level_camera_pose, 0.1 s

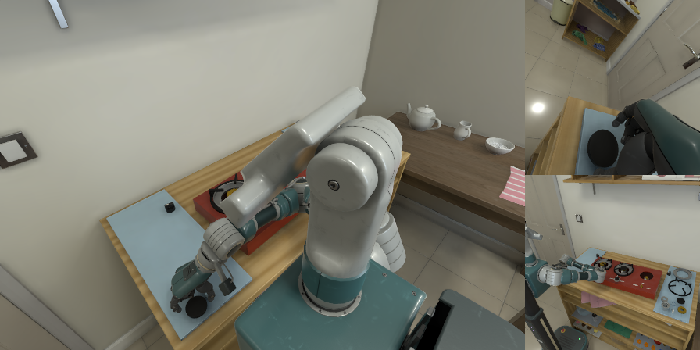R -201 667 335, -1 100 0, -94 -1 -34, 45, tips 15 6 124, 15 88 125, 6 43 74, -10 41 66, -21 39 60. Base. Camera 1558, -2 61 79, 100 4 0
R450667334499600500406499466045t500500500i500500500m500500500r500500500l500500500 B500500500

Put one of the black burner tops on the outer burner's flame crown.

R450668334
